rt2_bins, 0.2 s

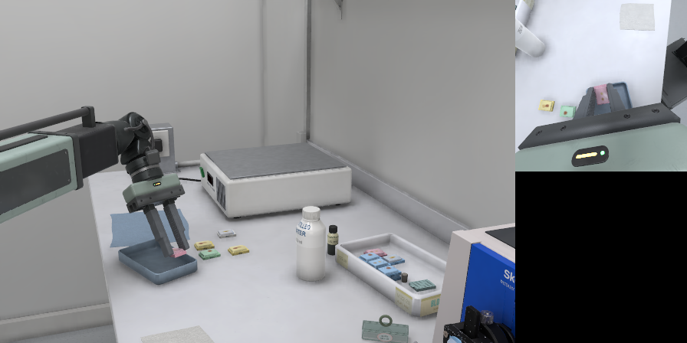R 620 -69 57, -19 -52 -83, -94 35 0, 27. Camera -274 -714 532, 85 44 -28, 45 -89 -1

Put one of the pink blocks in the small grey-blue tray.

0 129 135 127 131 127 124 202
